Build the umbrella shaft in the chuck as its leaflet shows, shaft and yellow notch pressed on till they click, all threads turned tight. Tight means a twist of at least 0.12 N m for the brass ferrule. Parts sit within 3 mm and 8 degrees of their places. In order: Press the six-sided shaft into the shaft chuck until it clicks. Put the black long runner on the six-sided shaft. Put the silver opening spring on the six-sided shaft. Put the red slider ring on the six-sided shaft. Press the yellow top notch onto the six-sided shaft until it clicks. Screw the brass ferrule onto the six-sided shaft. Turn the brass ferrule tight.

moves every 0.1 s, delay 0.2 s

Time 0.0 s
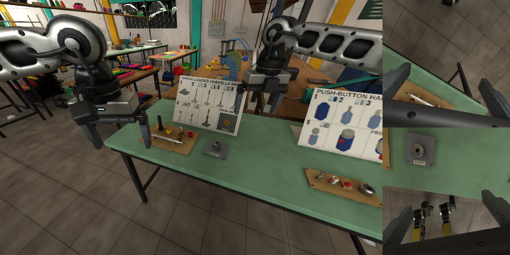C537 R554558347500600500600500502110e598514290 L460560310500600500400500498110e395517280

hold
B503500504
B511500516
B521501532
R498501502 B532501547
L498501501 B540502558
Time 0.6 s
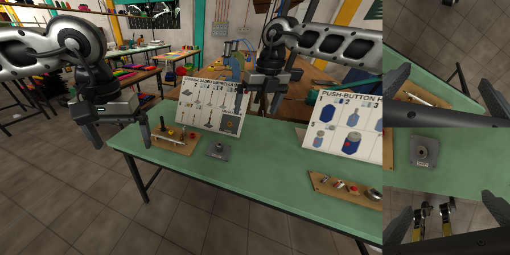C536 R549557349500600501600500504110e594513292 L455559310500600500400500496110e392516280

B545503566
R499501501 B547503570
B547503570
B545503567
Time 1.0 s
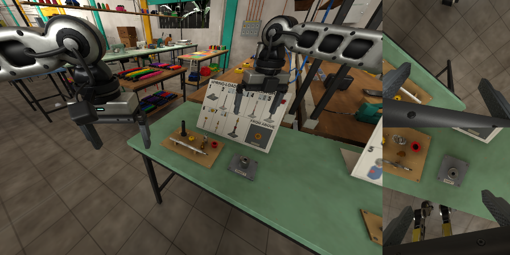C537 R549561354500600500600500504110e596517293 L455563314500600500400500496110e393519284

B540502560
B533501549
B523501535
B513501519
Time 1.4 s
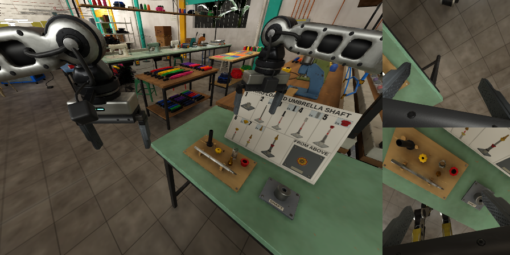C536 R550556349500600500600500505110e597512290 L457558309500600500400500495110e394514278

R501498498 L501499499 B504500504
R502499498 B500500491
B499500480
B500500469
